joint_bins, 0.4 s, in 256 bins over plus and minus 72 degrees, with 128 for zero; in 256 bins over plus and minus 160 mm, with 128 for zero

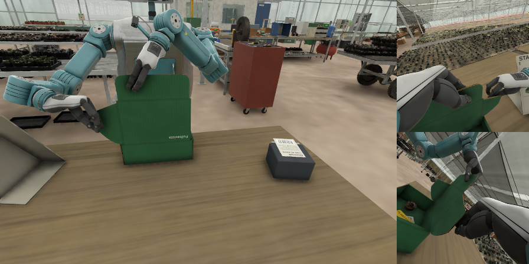R joints 58 25 -17 63 96 -76 -65, 623 -169 990, 19 54 -82, 27 77 57, 0, tips 15 40 125, 22 52 126, 4 50 125. L joints 78 4 -44 85 40 -86 67, 595 -58 1107, -1 -53 -85, -100 -2 2, 0, tips 15 -38 125, 21 -51 126, 4 -52 125. Torso joints 288. Base. Camera 1201 30 1287, -86 16 -49, 17 99 3

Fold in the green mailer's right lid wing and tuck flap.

128 128 128 128 128 128 128 0 129 144 121 127 117 123 129 123 126 126 129 127 129 125 131 127 0 129 121 124 128 133 125 129 131 127 128 128 128 128
